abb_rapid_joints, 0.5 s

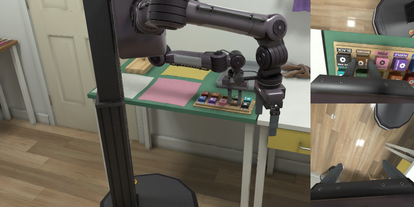R joints -10 111 -4 106 -70 16 110, 386 -479 265, 0 0 -100, 0 100 0, 110. L joints 6 -2 -31 87 28 -94 65, 443 52 32, 0 -1 -100, -88 47 0, 32. Torso joints 792. Base. Camera 32 -1375 862, 3 87 -49, 99 -7 -7
T_ROB_R: MoveAbsJ [-9.8,111.4,-4.3,106.1,-69.9,16.2,110.1], vmax, fine, tool0;
T_ROB_R: g_MoveTo 110.0;
T_ROB_L: MoveAbsJ [6.2,-2.0,-30.6,87.5,28.1,-94.0,64.7], vmax, fine, tool0;
T_ROB_L: g_MoveTo 32.3;
Set_torso [792.3];
Set_base [0.0,0.0,0.0];

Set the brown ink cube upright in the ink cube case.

T_ROB_L: MoveAbsJ [6.1,-2.1,-30.6,87.2,28.1,-93.7,64.6], vmax, fine, tool0;
T_ROB_L: g_MoveTo 47.5;
Set_base [-0.1,0.0,0.0];
